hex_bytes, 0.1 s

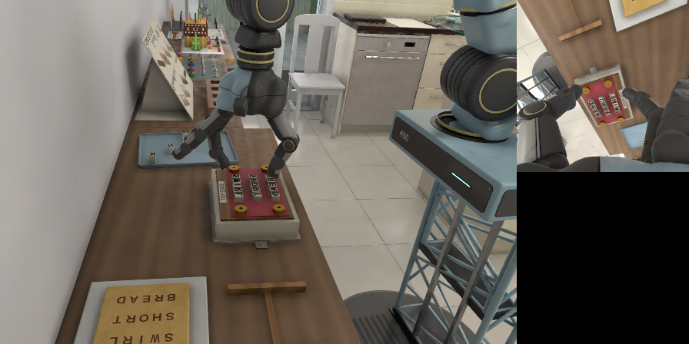R 5 350 665, 0 100 -1, -97 0 25, 71, tips 0 -48 174, 30 123 159, 0 46 176, -30 125 157. Base. Camera 545, 3 48 87, 100 -7 0

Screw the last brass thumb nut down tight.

80D7FE7F880080080088C800800800800800800800800800800800800800800800
